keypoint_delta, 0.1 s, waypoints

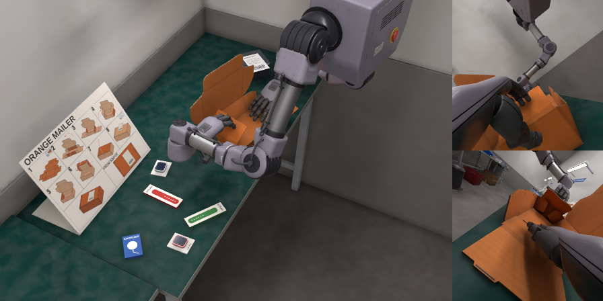R 177 1365 1559, -13 98 -14, -60 -19 -78, 30, tips 55 104 74, 30 143 97, 5 155 100, -20 145 97, -44 122 86. L -3 1242 1309, 44 76 49, -50 65 -57, 61, tips 15 -9 124, 24 -85 125, 5 -85 125, -14 -86 122, -36 -86 110. Base. Camera 2112, 0 71 70, 100 0 0

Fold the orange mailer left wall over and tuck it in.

R492512491512496504527509527t500500500i498492509m499472523r500497504l500500500 L505504505496504497501499503t500498500i500500500m500500500r500501500l500500500 B500500500
